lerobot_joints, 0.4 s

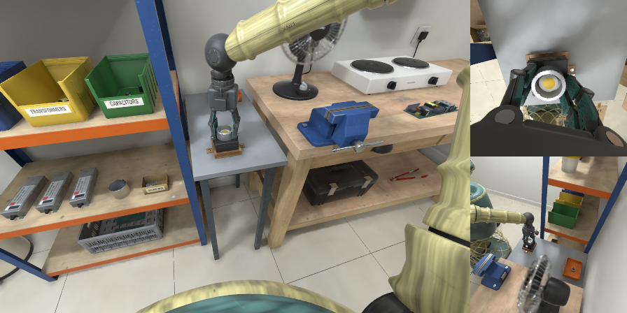R joints 144 28 41 111 131 63 74, 660 -113 83, 0 0 -100, -37 -93 0, 56. Torso joints 416. Base. Camera 131 -20 450, 72 -17 -67, -23 -97 0
{"j1.pos": 143.9, "j2.pos": 27.9, "j3.pos": 40.7, "j4.pos": 111.4, "j5.pos": 131.5, "j6.pos": 63.5, "j7.pos": 73.6, "grip.pos": 50, "t1.pos": 415.6, "forward.pos": 0.0, "left.pos": 0.0, "turn_left.pos": 0.0}

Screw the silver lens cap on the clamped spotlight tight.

{"j1.pos": 149.7, "j2.pos": 20.4, "j3.pos": 31.0, "j4.pos": 111.4, "j5.pos": 141.6, "j6.pos": 56.6, "j7.pos": 115.3, "grip.pos": 41, "t1.pos": 415.3, "forward.pos": 0.1, "left.pos": 0.1, "turn_left.pos": 0.0}
